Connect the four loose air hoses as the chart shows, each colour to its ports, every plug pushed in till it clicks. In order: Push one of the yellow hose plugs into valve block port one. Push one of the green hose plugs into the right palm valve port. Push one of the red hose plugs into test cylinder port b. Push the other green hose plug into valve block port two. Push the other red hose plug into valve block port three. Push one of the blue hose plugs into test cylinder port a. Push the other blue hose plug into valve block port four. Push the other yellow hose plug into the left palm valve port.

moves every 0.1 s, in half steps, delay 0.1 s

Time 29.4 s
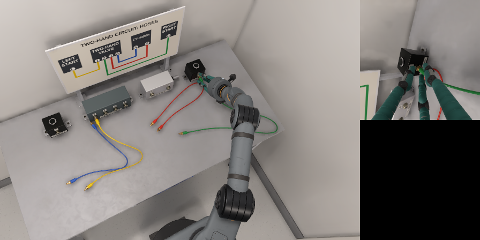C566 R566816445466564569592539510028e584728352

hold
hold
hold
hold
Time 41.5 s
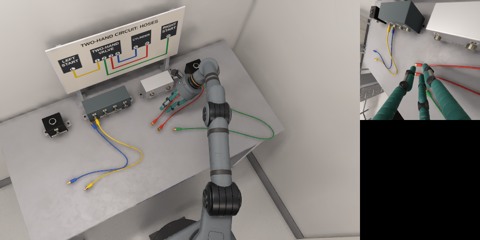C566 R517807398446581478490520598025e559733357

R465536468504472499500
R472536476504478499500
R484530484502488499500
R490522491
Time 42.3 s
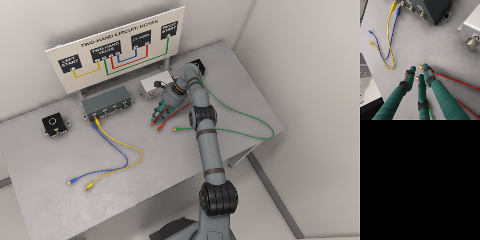C566 R508818390454583469467517593025e549741357

R500500500
R500502500
R497512499502502499500
R497522497503502497500
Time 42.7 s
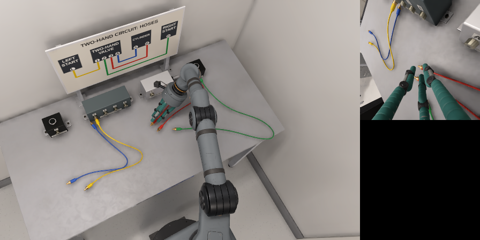C566 R508818390454583469467517593025e549741357

R499526498501502497500
R498524501
R499520503502502499500
R498514501
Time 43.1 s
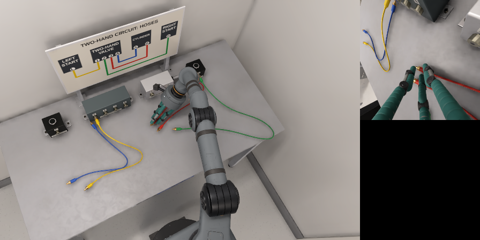C566 R507824389455584470468516593025e549742356

R502506499
hold
hold
R500504500500500500475
hold
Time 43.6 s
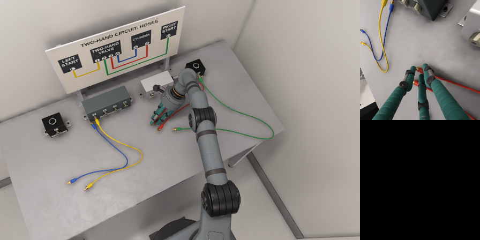C566 R507825389455584471469515594025e549743356

hold
hold
hold
hold
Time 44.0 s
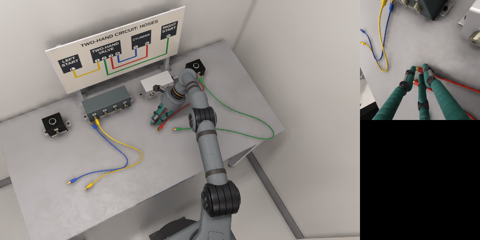C566 R507825389455585471469516594025e549743356

hold
hold
hold
R502480506497510499500
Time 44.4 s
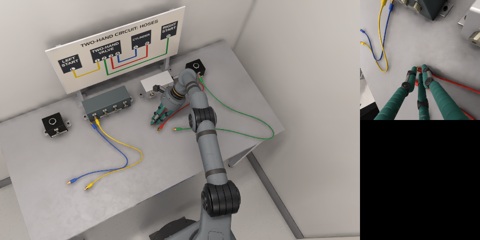C566 R507825389455584471469515594017e549743356

R505460509497522497500e525452493
R507454508497530497500
R509456507497534497500
R510462509496538495500
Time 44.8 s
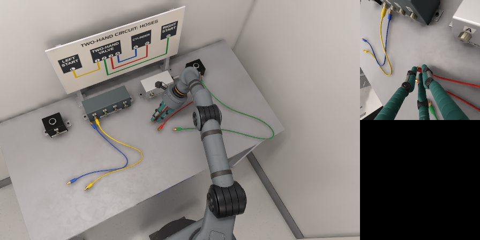C566 R508819391453585476483518597017e553734354

R510466511494536496500
R513468512495536498500
R515470514495536498500
R515474514494536496500
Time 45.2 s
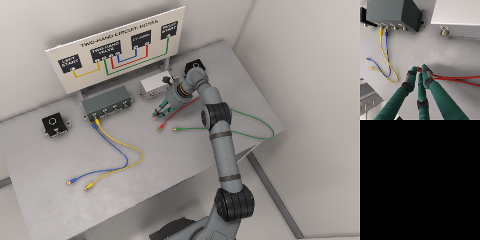C566 R510811393450586488512521597017e558722350

R516476516492536496500
R519480517493538498500
R520482516495538498500
R523486517495536498500
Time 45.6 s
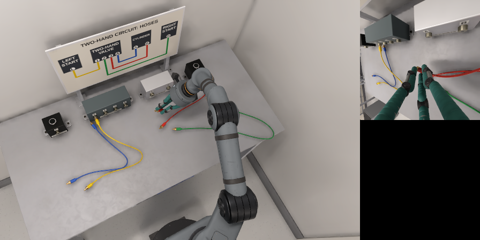C566 R514806396449586498539525589017e561714347

R523488517495536498500
R524492519493536498500
R524494519494536500500
R526498519494536500500
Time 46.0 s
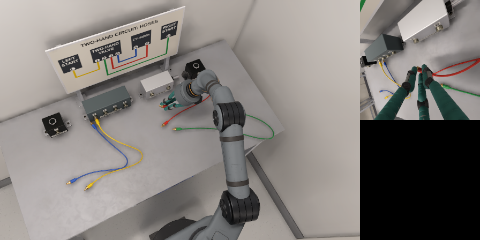C566 R519803400451587508562528573017e564708345

R526500520496538499500
R524502521496538499500
R522504522494536500500e507502495
R522508526494536502500e504502501
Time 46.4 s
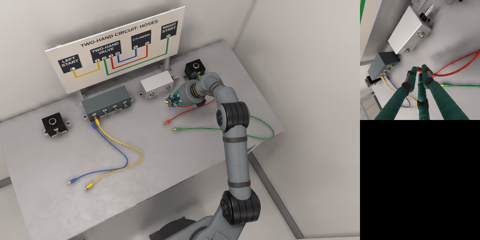C566 R525803404454587517578531554017e566705343

R520512527494536502500e499502504
R514516529494538502500
R511520530496538501500
R506524530496538501500
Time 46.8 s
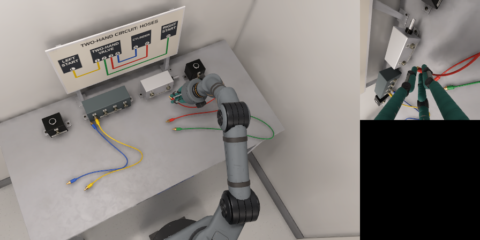C566 R530805411458587526590536525017e567707344

R504528528497538503500
R499532528497536503500
R497530527497532503500
R495526521498518501500
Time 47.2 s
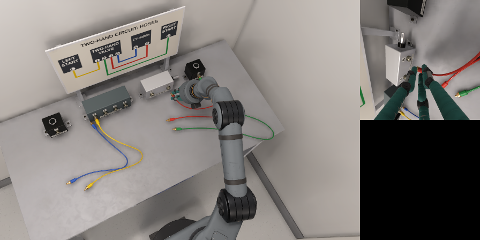C566 R530811417465587535592539497017e563710347

R495518515
R496510508
hold
hold
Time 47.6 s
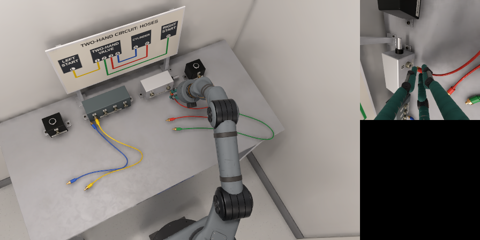C566 R529816421467587536591539489017e560713349

hold
R499500498500502500500
hold
hold
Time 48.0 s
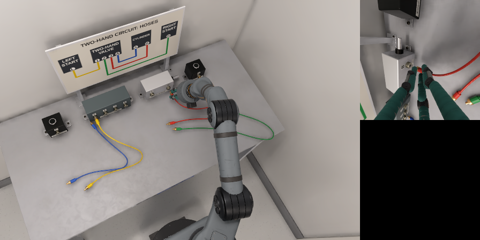C566 R529816421467587537591539489017e560713349

R496500508504502501500
R491500516508504499500
R493500515506504500500
R493500511
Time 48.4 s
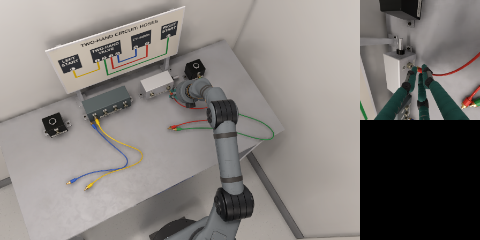C566 R529816422468586540591539489017e560714349

R495500510502502499500
R495498510
R492498513
R490496518503500501500
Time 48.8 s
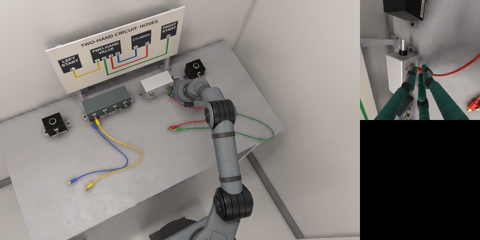C566 R527816424469586541591539488017e558715349

R487496524505502502500
R484494527507502502500
R483494529507502502500
R485494529
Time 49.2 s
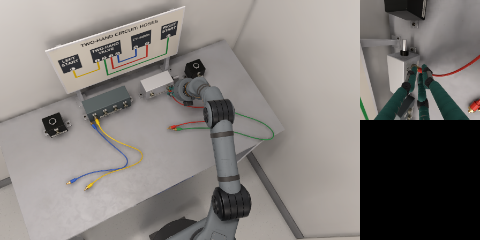C566 R527816425469586541591539488017e557715350

R491496518
R496498508503500501500
R501500502500500500500
R504502494
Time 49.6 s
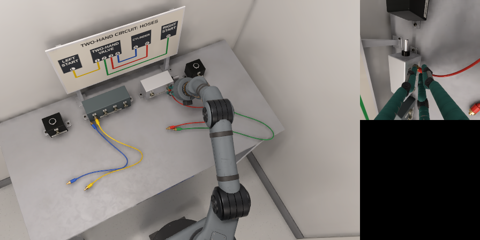C566 R526815426469585542591539488017e557715351

R506502492500500500500
hold
R504502492496500499500
hold
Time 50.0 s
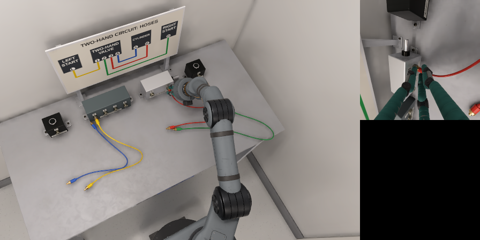C566 R526816426469585542591539489017e557715350

hold
R506502492497500499511
hold
hold
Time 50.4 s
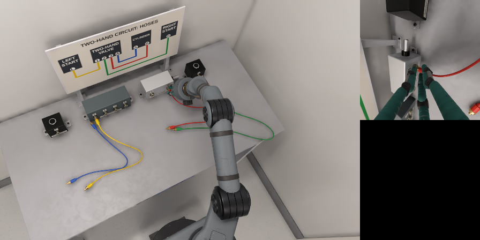C566 R527816426469586541591539488019e557715350

hold
hold
hold
hold
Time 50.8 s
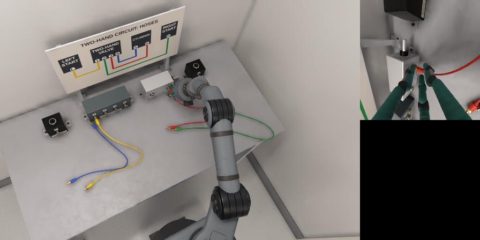C566 R527816425469586541591539487028e557715350

R505478485504492501496
R513458470506482500500
R520452459509474501500
R520460453510468503500e559482456
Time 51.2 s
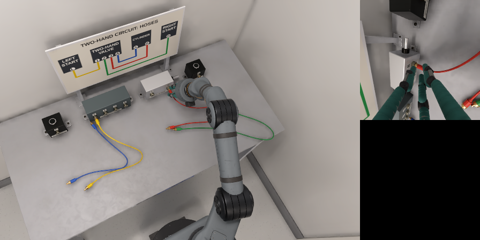C566 R528811422467585541592539494024e561711347

R520470453510464503500e559492458
R520476453510462503500e555498464
R520484453510462505500
R520490453508462506500
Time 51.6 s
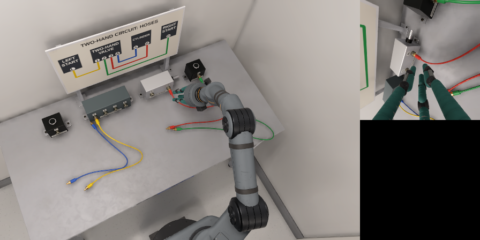C566 R533804411456582538590538521024e572707338

R522494454509464507500
R522496454509464507500
R522500454509462507500
R520504455509462507500
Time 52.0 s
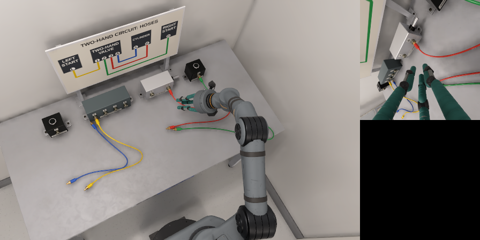C566 R537802401444577530579539547024e583709333

R521508457508462510500
R518510455506464511500
R518518455506464511500
R514526455508464510500
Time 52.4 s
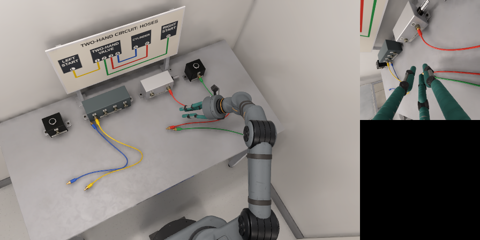C566 R542804391433572518560539570024e591714332

R507536459506464511500
R501544466503466509500
R494548477503470508500
R489544487503476508500
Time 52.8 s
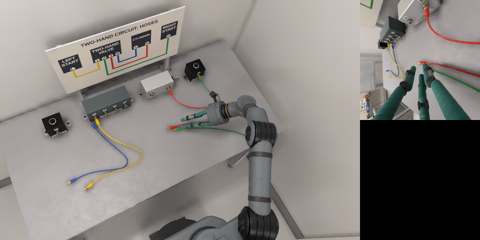C566 R544810383426567503539539584024e595725336

R488534491502486506500
R492524496
R497512499502500499500
hold
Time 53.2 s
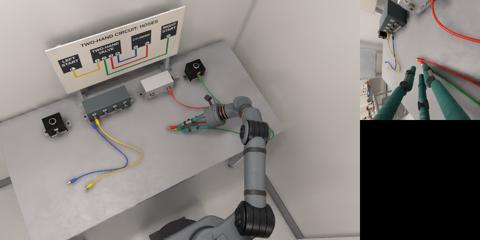C566 R541819380423564493524539589024e594734341

hold
R489502500
R478504497
R477512495
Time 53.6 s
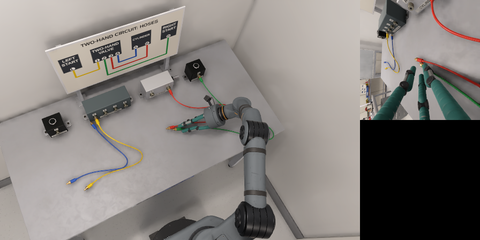C566 R541820380424564494524538589024e593734340

R484518497499498498500e489516500
R493518498
R497514499500500500500
R499508498
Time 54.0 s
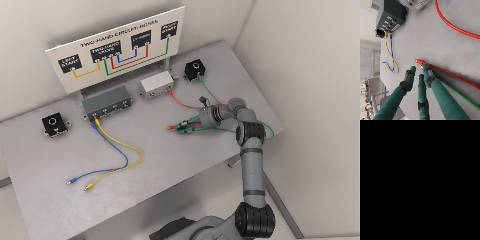C566 R537823379424565492524538589024e591737341

R501504496
R501506496
R501506497
R499504498
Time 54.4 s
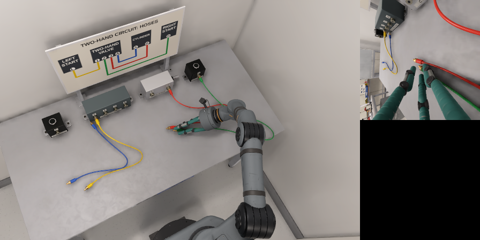C566 R537824379424565493524538589024e591738340

hold
hold
hold
R500504500500500500476
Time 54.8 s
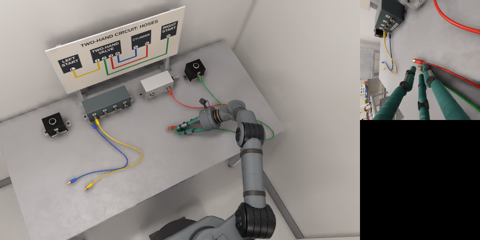C566 R537825379424564493524538589024e591738340

hold
hold
R499502498
hold
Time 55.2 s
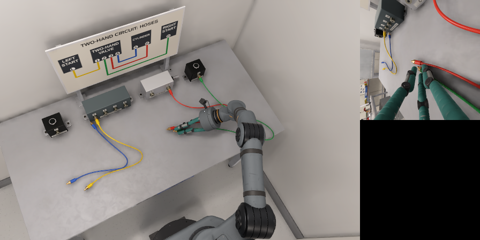C566 R537825379424564493524537590018e591738340

hold
hold
hold
R494476500496504499500
